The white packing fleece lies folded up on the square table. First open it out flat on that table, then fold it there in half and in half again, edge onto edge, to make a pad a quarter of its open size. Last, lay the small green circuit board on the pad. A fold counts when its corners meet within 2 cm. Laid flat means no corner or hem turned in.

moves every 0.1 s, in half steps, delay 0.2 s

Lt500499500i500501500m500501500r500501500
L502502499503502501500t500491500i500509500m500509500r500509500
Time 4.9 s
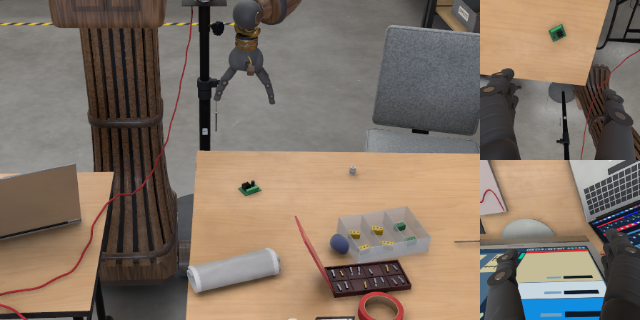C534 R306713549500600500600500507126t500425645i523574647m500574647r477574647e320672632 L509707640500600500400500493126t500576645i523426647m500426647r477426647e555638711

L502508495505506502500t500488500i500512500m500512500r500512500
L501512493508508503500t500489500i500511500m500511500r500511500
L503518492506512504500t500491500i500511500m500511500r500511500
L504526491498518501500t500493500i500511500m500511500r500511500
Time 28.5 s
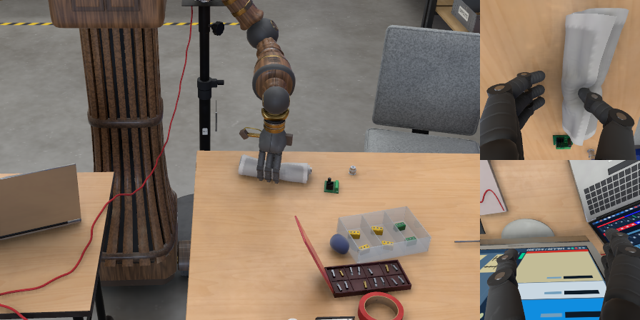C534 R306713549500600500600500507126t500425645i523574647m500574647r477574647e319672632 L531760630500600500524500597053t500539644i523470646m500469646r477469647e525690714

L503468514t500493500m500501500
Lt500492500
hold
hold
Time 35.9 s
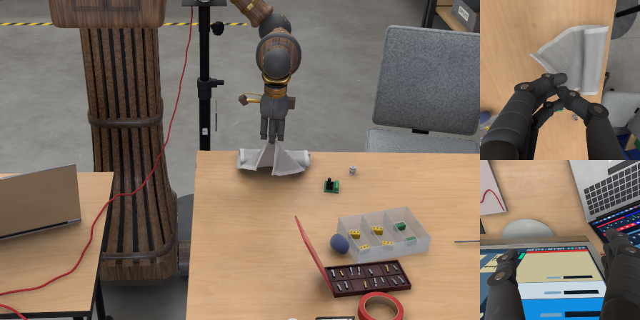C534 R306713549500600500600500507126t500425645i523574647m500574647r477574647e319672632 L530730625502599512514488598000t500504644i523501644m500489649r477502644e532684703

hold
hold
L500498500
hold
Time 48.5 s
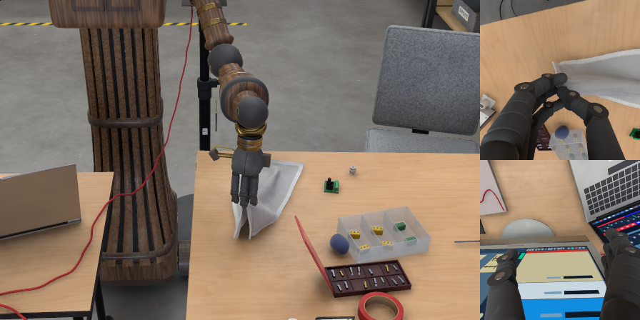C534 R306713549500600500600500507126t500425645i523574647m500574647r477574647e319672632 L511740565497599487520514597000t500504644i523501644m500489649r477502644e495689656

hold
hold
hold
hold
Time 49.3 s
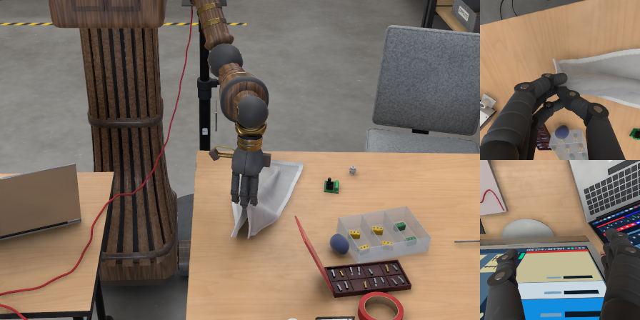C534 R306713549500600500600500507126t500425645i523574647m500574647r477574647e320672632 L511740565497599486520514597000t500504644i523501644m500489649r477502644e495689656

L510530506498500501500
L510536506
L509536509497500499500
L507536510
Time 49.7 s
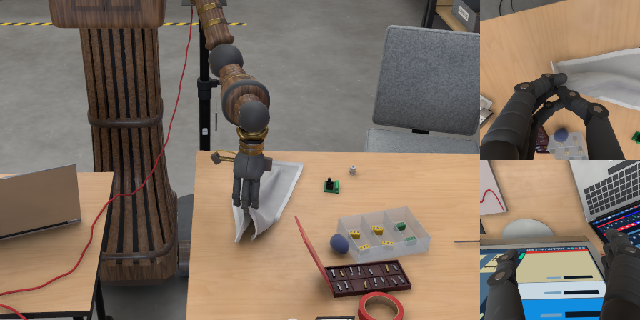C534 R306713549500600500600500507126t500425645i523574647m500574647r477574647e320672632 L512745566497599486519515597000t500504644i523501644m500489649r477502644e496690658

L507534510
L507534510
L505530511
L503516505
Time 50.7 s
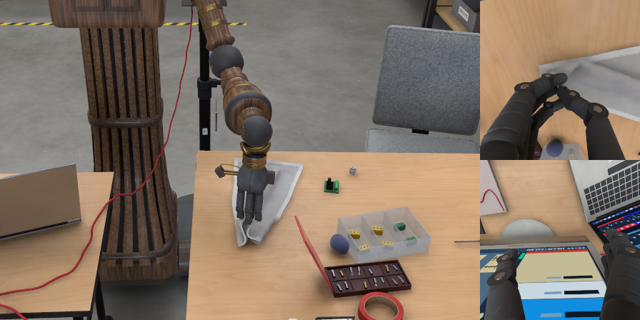C534 R306713549500600500600500507126t500425645i523574647m500574647r477574647e319672632 L514756568497599485520515597000t500504644i523501644m500489649r477502644e496692660

L503532510
L502528508
L500518504
L501506502
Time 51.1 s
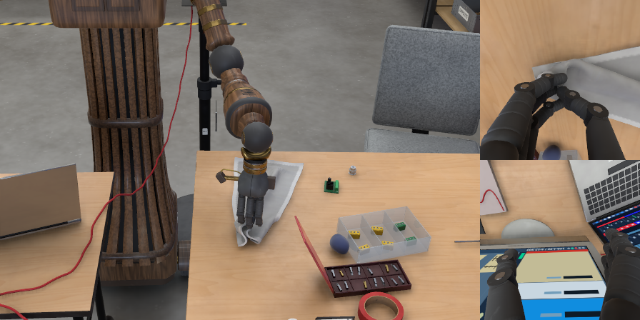C534 R306713549500600500600500507126t500425645i523574647m500574647r477574647e319672632 L515762570497599485520515597000t500504644i523501644m500489649r477502644e496692661

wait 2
Lt500493496
L500496500t500500498i500494501m500506496r500494501
Lt500513501i500483503m500494498r500482503
L500492500t500506501i500491502m500503498r500490502
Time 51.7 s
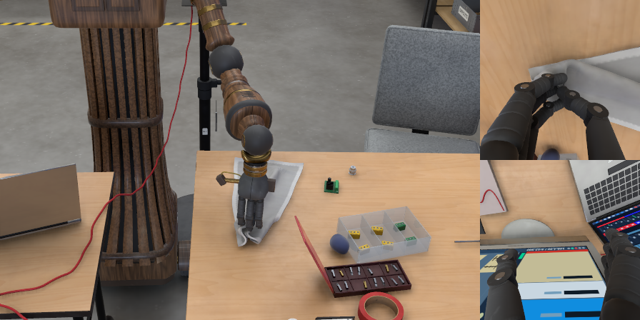C534 R306713549500600500600500507126t500425645i523574647m500574647r477574647e319672632 L515763570497599485520515597000t500504643i523501644m500489649r477502644e496692661

L500474500t500514501i500487501m500493499r500485501
L500454500503498501500t500517501i500484500m500486500r500483500
L500444500503492501500t500524501i500476500m500479500r500476500
L499442498503486501500t500523500i500477500m500478500r500477500
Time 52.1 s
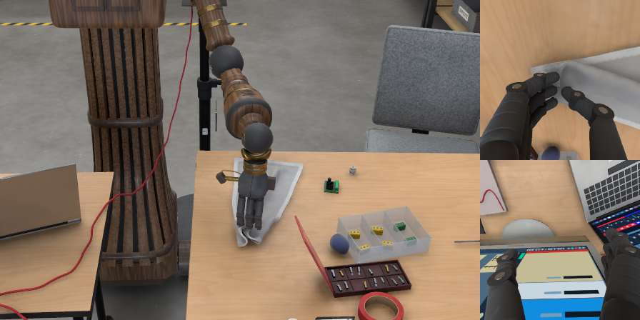C534 R306713549500600500600500507126t500425645i523574647m500574647r477574647e319672632 L515759570497599485519515597010t500514644i523488646m500487647r477488646e496692661

L501452497505478502500
L502464495504470504500i500492500
L500472496504466504500t500504500
L501474497504464504500
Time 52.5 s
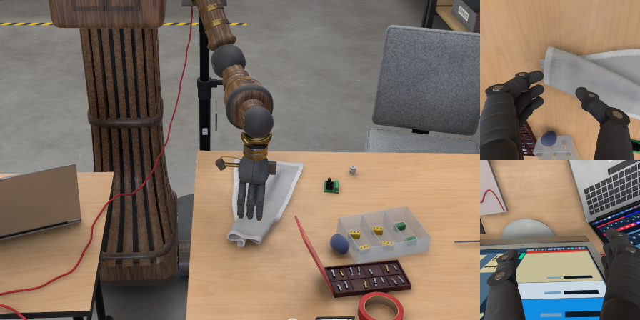C534 R306713549500600500600500507126t500425645i523574647m500574647r477574647e320672632 L515748569498599487506513599055t500537645i523464646m500464647r477464647e497691660

L499476498504464503500
L501476497504464503500
L501476497504464503500
L501476497504464503500
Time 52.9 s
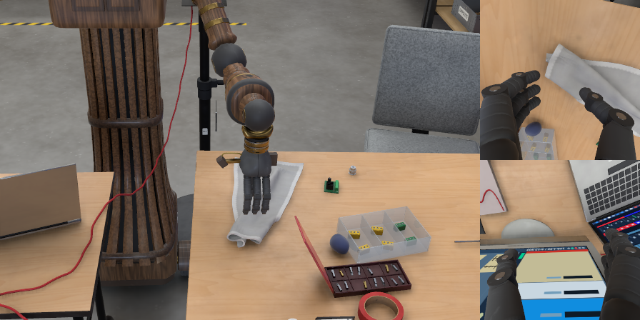C534 R306713549500600500600500507126t500425645i523574647m500574647r477574647e320672632 L515742569498599490479510597059t500539645i523462646m500462647r477462646e498689658

L499478498504466503500
L500476496504466503500
L500476496504464503500
L501476497504464503500
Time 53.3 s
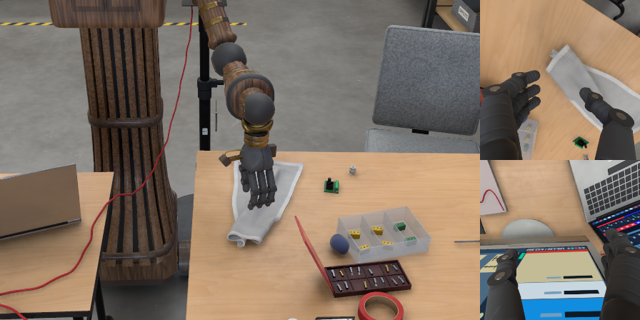C534 R306713549500600500600500507126t500425645i523574647m500574647r477574647e319672632 L515737568498600492453506588060t500539645i523462646m500462647r477462646e498688656

L499476498505464502500
L501476497504464500500
L501476497503466501500
L501476497503466501500
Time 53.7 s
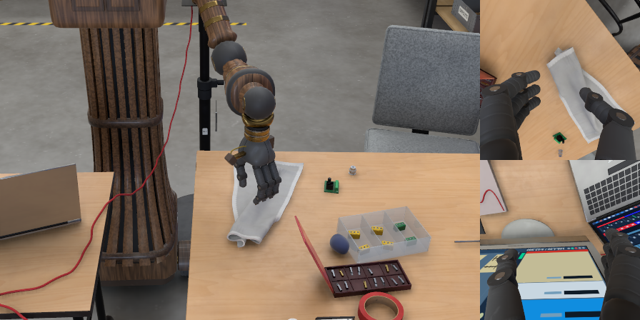C534 R306713549500600500600500507126t500425645i523574647m500574647r477574647e319672632 L515732567499600495431503572060t500539645i523462646m500462647r477462646e497685653

L501476497503464501500
L498476496503464501500
L498476496504466500500
L501478497504466500500
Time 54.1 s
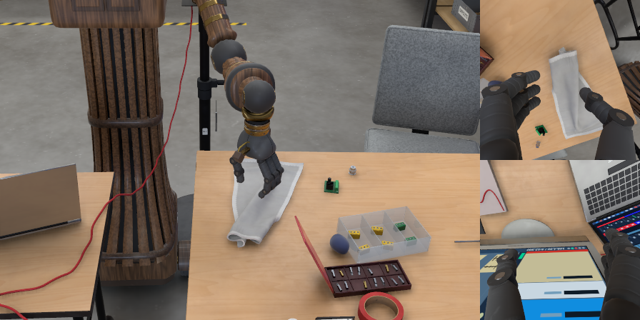C534 R306713549500600500600500507126t500425645i523574647m500574647r477574647e319672632 L515727567499600496414501551060t500539645i523462646m500462647r477462646e497683651

L501478497503466501500
L501478497502468499500
L501482497502474499500
L499486498502480499500
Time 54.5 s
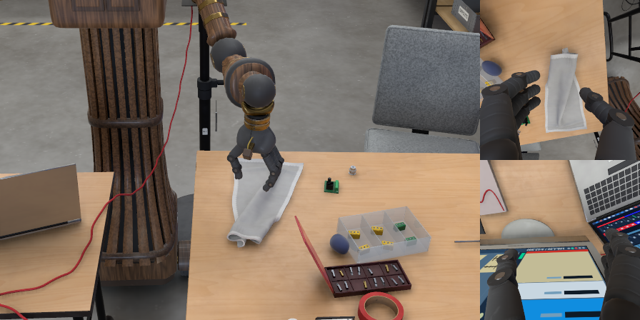C534 R306713549500600500600500507126t500425645i523574647m500574647r477574647e319672632 L515722566500600499404500527060t500539645i523462646m500462647r477462646e497681648

L500492500
L498496501500496500500
hold
hold
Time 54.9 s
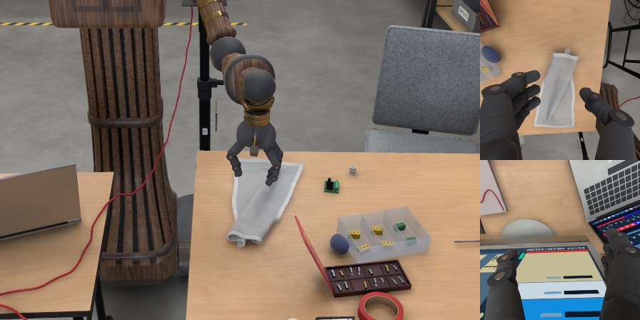C534 R306713549500600500600500507126t500425645i523574647m500574647r477574647e319672632 L515720565500600500401500515060t500539645i523462646m500462647r477462646e497680647

R500500500 L500502500
R500506500e500508500 L500508500e500506500
R500520500e500522500 L500520500e502520499
R500534500e500536500 L501534502e502534499
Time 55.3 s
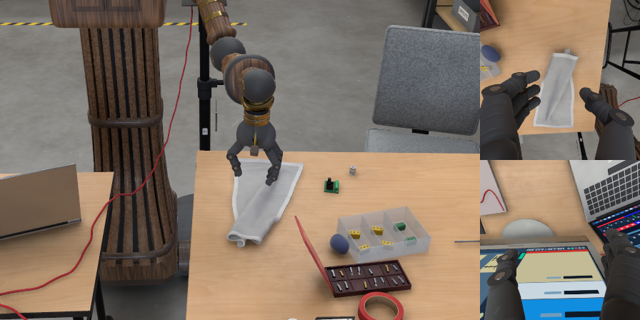C534 R306713549500600500600500507126t500425645i523574647m500574647r477574647e320673632 L515720565500600500401500514060t500539645i523462646m500462647r477462646e497681647

R500546500e500542500 L500544500e500542500
R500550500e501544502 L500550500e500544500
R500548500e501544502 L500548500e500542500
R501542502e500542500 L501542502e500542500
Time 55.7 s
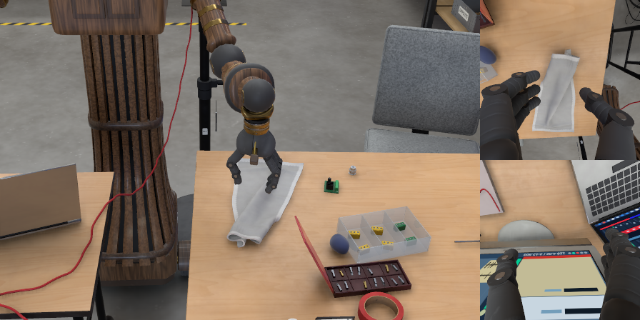C534 R306722549500600500600500507126t500425645i523574647m500574647r477574647e320681632 L515729565500600500401500514060t500539645i523462646m500462647r477462646e497689647

R501538502e500540500 L501538502e500540500
R500536500e500540500 L499536503e500538500
R498538501e500540500 L500538500e500538500
R498538501e500540500 L500538500e499538498
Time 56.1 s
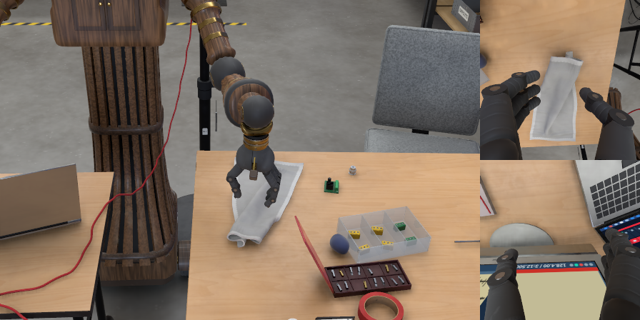C534 R306732549500600500600500507126t500425645i523574647m500574647r477574647e320690632 L516738565500600500401500514060t500539645i523462646m500462647r477462646e497698648

R500536500e500540500 L500536500e500538500
R500534500e500540500 L498536501e500538500
R501530502e499538498 L500530500e501538497
R501516502e499528498 L500516500e501526497
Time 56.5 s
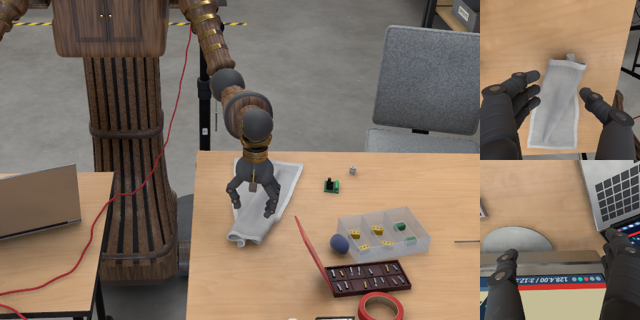C534 R306740549500600500600500507126t500425645i523574647m500574647r477574647e320699632 L515747565500600500401500514060t500539645i523462646m500462647r477462646e497707647

hold
hold
hold
hold
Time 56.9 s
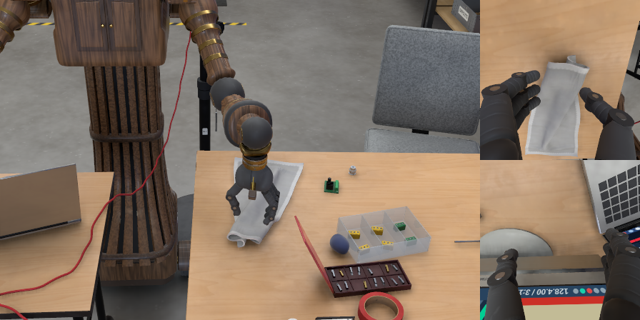C534 R306743549500600500600500507126t500425645i523574647m500574647r477574647e320702632 L515750565500600500401500514060t500539645i523462646m500462647r477462646e497710647

R500502500
L500502500500500496500
L500504500498502487500
L501508497496502479500
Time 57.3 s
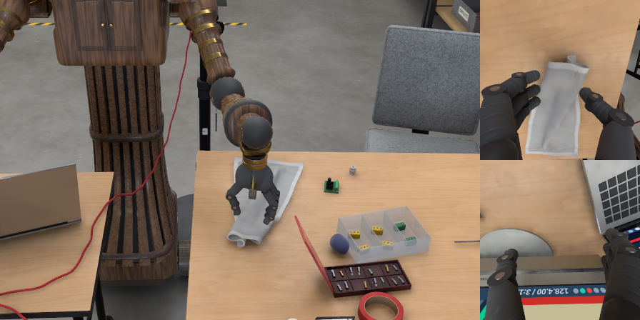C534 R306743549500600500600500507126t500425645i523574647m500574647r477574647e320702632 L516750565501600500401501514060t500539645i523462646m500462647r477462646e497711647

L500510496496500473500
L501512493496500469500
L501514493496500466500
L499512494496500469500
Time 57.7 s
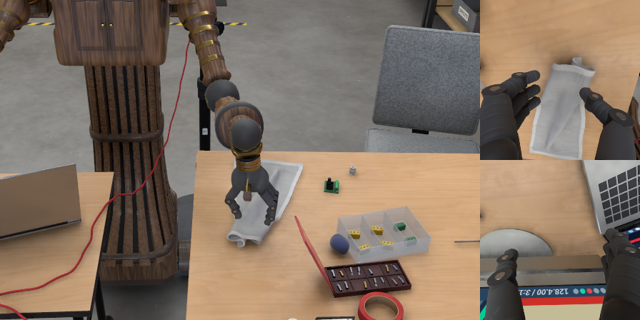C534 R306743549500600500600500507126t500425645i523574647m500574647r477574647e320702632 L516752564517598497403517514060t500539645i523462646m500462647r477462646e490715648

L500512496496500473500
L501518497497500481500
L501524497498500487500
L500528500
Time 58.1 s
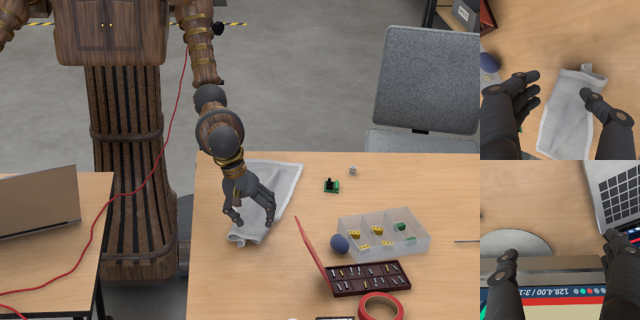C534 R306743549500600500600500507126t500425645i523574647m500574647r477574647e320702632 L517755563538592495409538514060t500539645i523462646m500462647r477462646e483718650

L498530501
L492524502
L478510504
L467502505
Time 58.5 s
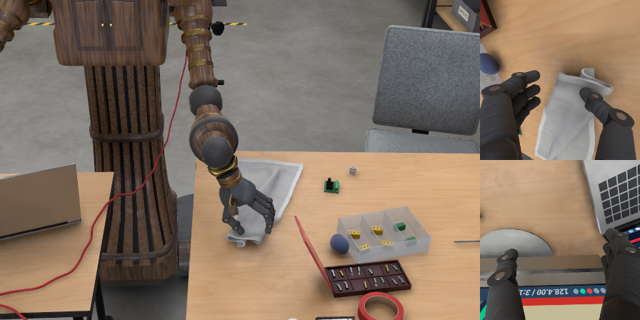C534 R306743549500600500600500507126t500425645i523574647m500574647r477574647e320702632 L516761563541591494410542513060t500539645i523462646m500462647r477462646e481719651

L462500505
L463500507t500502500
L463500507
L462500505
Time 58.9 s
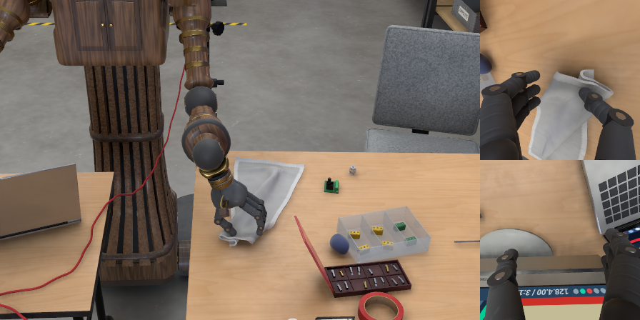C534 R306743549500600500600500507126t500425645i523574647m500574647r477574647e320702632 L509761564541591494410542514059t500538645i523462646m500462647r477462646e476721652

L465500506
L465500506t500503500
L465500506
L473500504
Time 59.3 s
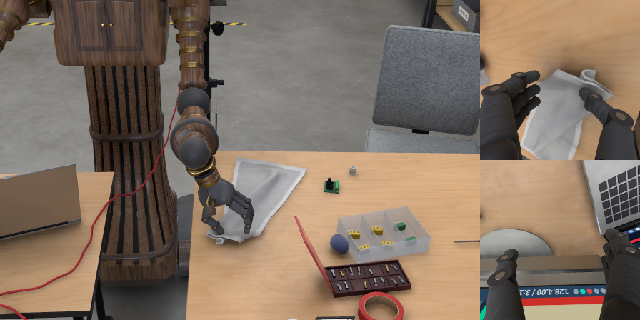C534 R306743549500600500600500507126t500425645i523574647m500574647r477574647e320702632 L502761565541591494410542513059t500539645i523462646m500462647r477462646e471723653

L487500502
hold
hold
hold
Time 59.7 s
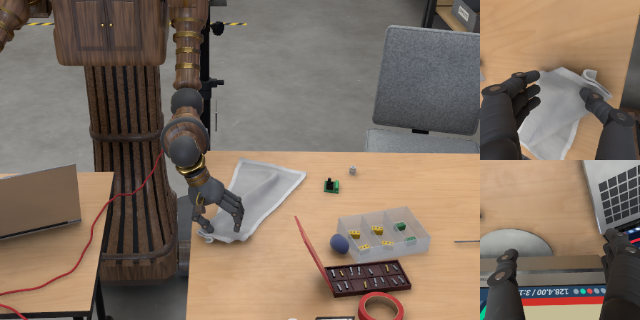C534 R306743549500600500600500507126t500425645i523574647m500574647r477574647e320702632 L497761566541591494410542514060t500540645i523462646m500462647r477462646e468723654

L500478500t500502501
L504460503499500503500t500501500
L514460506501502511500t500496500i500502500m500502500r500502500
L528472511502504521500t500497500
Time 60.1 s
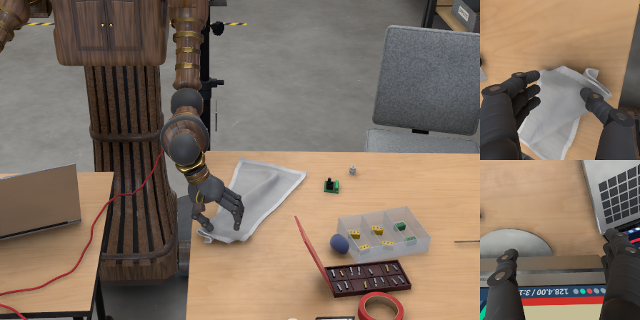C534 R306743549500600500600500507126t500425645i523574647m500574647r477574647e320702632 L497757566541591494410541513061t500541645i523462646m500462647r477462646e468723653

L538482514502506530500t500496500
L544488516504506534500t500499500i500501500m500501500r500500501
L544490516504506534500r500501500
L539492516501506533500
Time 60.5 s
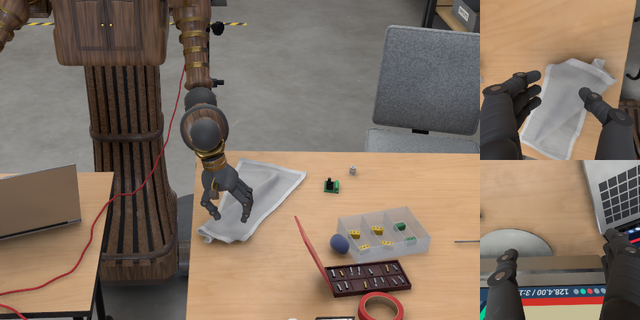C534 R306743549500600500600500507126t500425645i523574647m500574647r477574647e320702632 L504753569521598494404522518056t500538645i523464647m500464647r477463647e483721654

L531494513501504529500
L523496511502504521500
L513496504501502511500
hold
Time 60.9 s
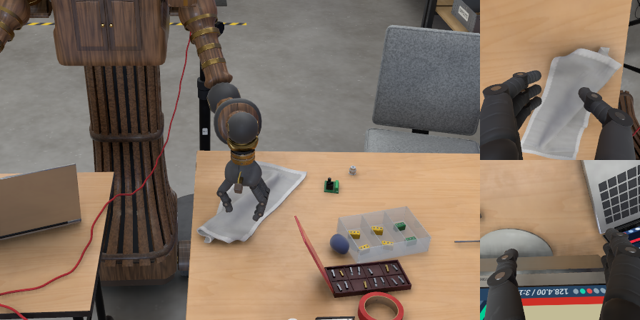C534 R306743549500600500600500507126t500425645i523574647m500574647r477574647e320702632 L511752572500600495402501522056t500538645i523464647m500464647r477464647e497718655

hold
L498500501
hold
hold
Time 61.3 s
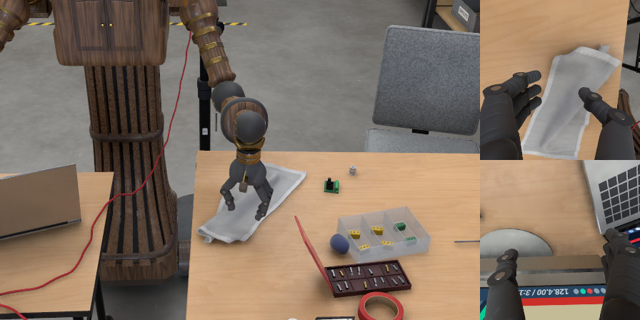C534 R306743549500600500600500507126t500425645i523574647m500574647r477574647e320702632 L511752572499600495402500522056t500538645i523464647m500464647r477464646e498718655

L504510503501506502500t500492500i500508500m500508500r500505500
L506520504504514504500t500490500i500510500m500510500
L509530504507520505500t500495500i500505500m500505500r500505500
L510534502507522505500t500495500i500505500m500505500r500505500
L508534503507520505500t500497500r500505500
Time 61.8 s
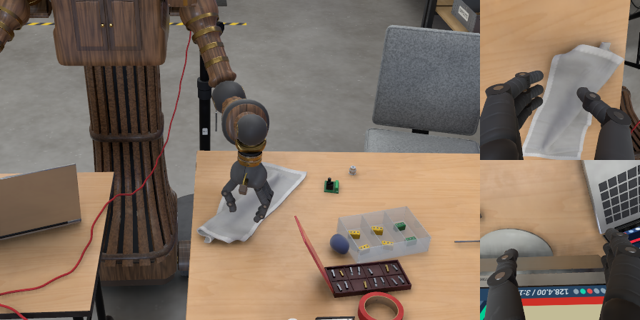C534 R306743549500600500600500507126t500425645i523574647m500574647r477574647e320702632 L512755572497600498404498528044t500532645i523471647m500470647r477468647e498717655

L506530504504514504500t500499500i500501500m500501500r500501500
L505528502502510504500t500495499i500502500m500502500r500502500
L504528500t500498500i500501500m500501500r500502500
L504526500t500496499i500502500m500502500
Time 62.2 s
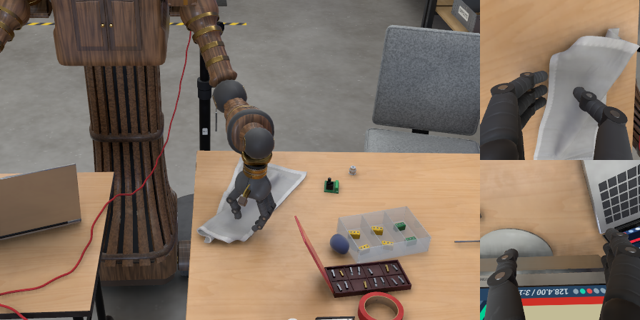C534 R306743549500600500600500507126t500425645i523574647m500574647r477574647e320702632 L514762573493600503409492540039t500529645i523473647m500473647r477472647e499716654

L504524500500500500500t500501500i500501500m500501500
L502514499t500501500i500499500m500499500
Li500499500m500499500
Li500498500m500498500
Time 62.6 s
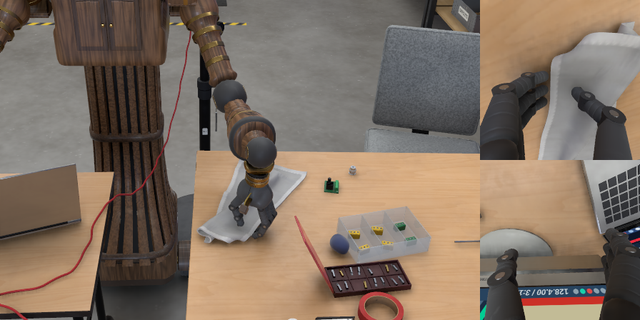C534 R306743549500600500600500507126t500425645i523574647m500574647r477574647e320702632 L515767573493600503409492542034t500527645i523476646m500476646r477474646e499716654

hold
Lt500496501i500503501m500503501r500503501
Lr500504501
L498506501t500495500i500504500m500504500
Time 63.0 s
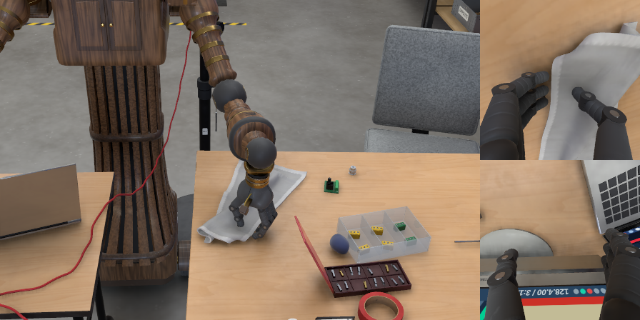C534 R306743549500600500600500507126t500425645i523574647m500574647r477574647e320702632 L515767573493600503409492542035t500528645i523475646m500475646r477475646e499716654

Lt500494500i500505500m500505500r500505500
Lt500494500i500505500m500505500r500505500
Lt500494500i500505500m500505500r500505500
Lt500494500i500505500m500505500r500505500
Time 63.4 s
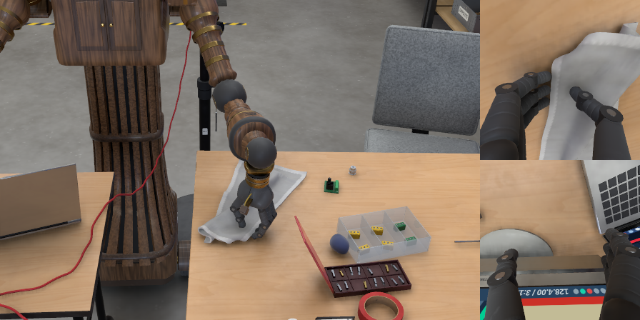C534 R306743549500600500600500507126t500425645i523574647m500574647r477574647e320702632 L515767572493600503409493542025t500523645i523480647m500480647r477478647e499716654

Lt500494499i500505500m500505500r500505500
Lt500494499i500505500m500505500
Lt500494500i500505500m500505500r500504500
Lt500495500i500505500m500505500r500504500
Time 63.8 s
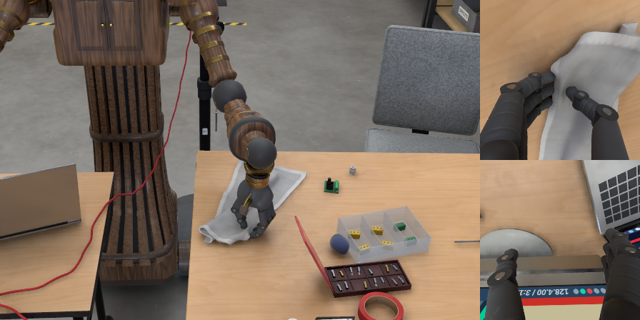C534 R306743549500600500600500507126t500425645i523574647m500574647r477574647e320702632 L515767572493600503410492542014t500517645i523485647m500485647r477483646e499716654

Lt500495500i500505500m500505500r500504500
Lt500495500i500505500m500505500r500504500
Lt500499500i500505500m500505500r500504500
Li500505500m500506500r500504500
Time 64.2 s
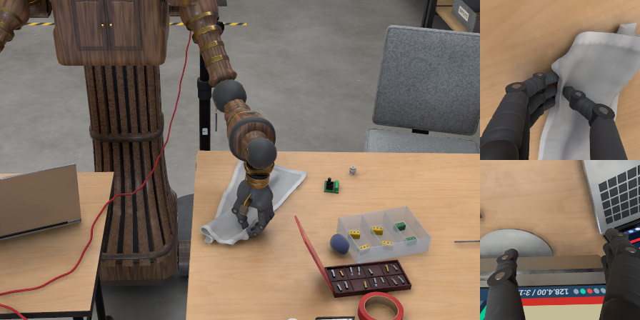C534 R306743549500600500600500507126t500425645i523574647m500574647r477574647e320702632 L515767572492600503410492542006t500513645i523490647m500489647r477487646e499716654

Li500505500m500507499r500505500
Li500506500m500507499r500505500
Lm500508499r500505500
Lm500503499r500505500
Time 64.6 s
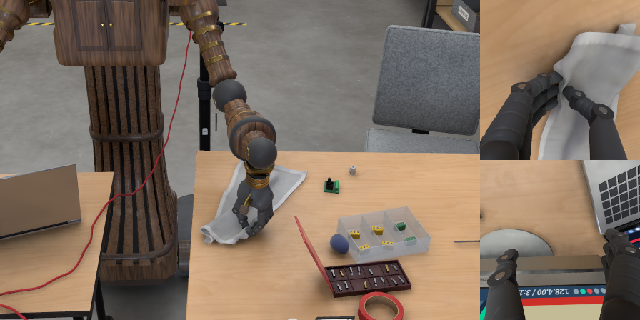C534 R306743549500600500600500507126t500425645i523574647m500574647r477574647e320702632 L515767572493600503410492542004t500514646i523496647m500492648r477492647e499716654

Lr500505500
Lt500496498i500502499m500505498r500501499
Lt500492497i500504499m500507498r500502499
Lt500488495i500505497m500509497r500503498
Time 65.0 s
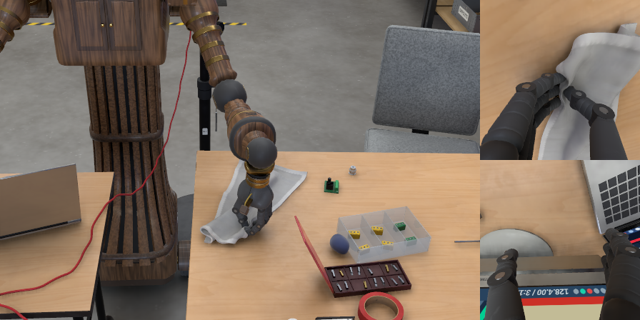C534 R306743549500600500600500507126t500425645i523574647m500574647r477574647e320702632 L515767572493600503410492542004t500514646i523499647m500492648r477497647e499716654

Lt500487494i500505497m500510496r500504498
hold
hold
hold
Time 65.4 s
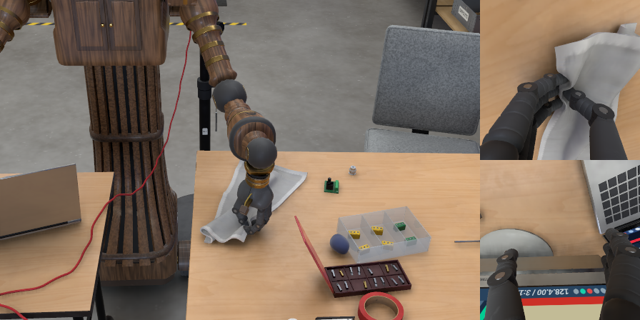C534 R306743549500600500600500507126t500425645i523574647m500574647r477574647e320702632 L515767572493600503410492542003t500513645i523504644m500492647r477500645e499716654

Lt500488495
hold
L503496501499500498500
L511480499493500495500
L521468494489500492500
L529466490489498492500
L538474487493496495500
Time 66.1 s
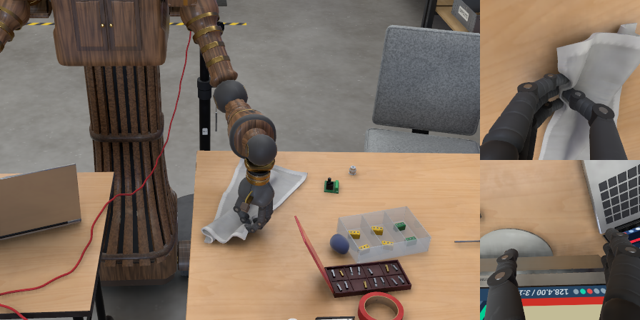C534 R306743549500600500600500507126t500425645i523574647m500574647r477574647e320702632 L517764572496600499409497542003t500513645i523504644m500492647r477500645e500717655

L547484481496496497500
L551494477
L550500479500496500500
L543504483
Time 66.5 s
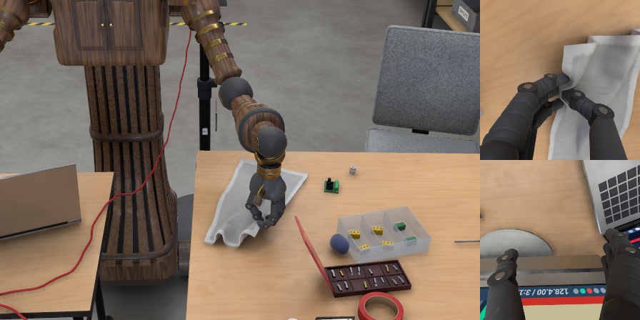C534 R306743549500600500600500507126t500425645i523574647m500574647r477574647e320702632 L527760568499600495408501540003t500513645i523504644m500492648r477500645e504712652

L534510487
L529516490
L525520492
L518518496
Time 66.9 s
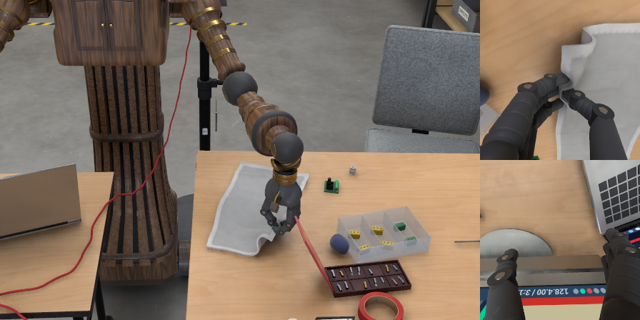C534 R306743549500600500600500507126t500425645i523574647m500574647r477574647e320702632 L535763565499600495408500539003t500513645i523504644m500492648r477500645e506705648

hold
hold
hold
hold
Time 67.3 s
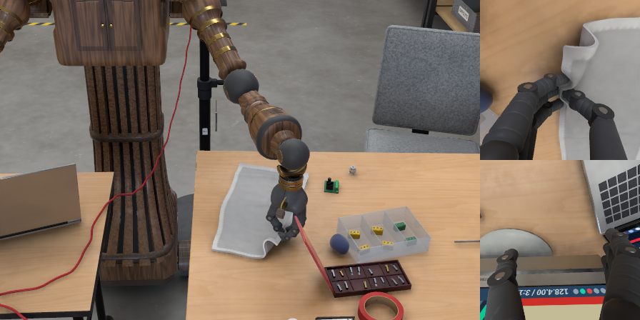C534 R306743549500600500600500507126t500425645i523574647m500574647r477574647e320702632 L537765564499600495408501539003t500513645i523504644m500492648r477500645e506704646

L505500497t500491496i500498501m500507497r500498500
L511502495t500502499i500485503m500495499r500486502
L515500495t500515500i500474503m500482500r500474503
L515500495t500520500i500470501m500482499r500477501
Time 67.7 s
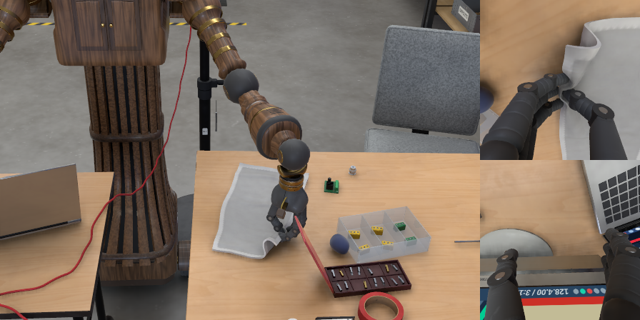C534 R306743549500600500600500507126t500425645i523574647m500574647r477574647e320702632 L538765563499600495408501539004t500513645i523501645m500491647r477497645e507702645

L513500496t500519500m500481499r500479500
L513500494t500511500i500486500
L513500494i500493500m500494500r500493500
L513498494
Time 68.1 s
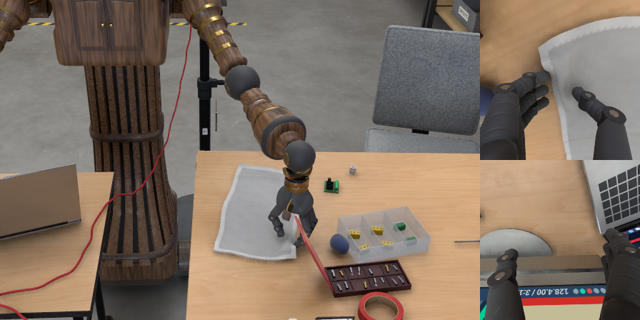C534 R306743549500600500600500507126t500425645i523574647m500574647r477574647e320702632 L542766562499600495408501539042t500531645i523473646m500471646r477472646e507698643

L513500496
L513496496
L508480498
L502462499t500504500i500496500m500496500r500496500
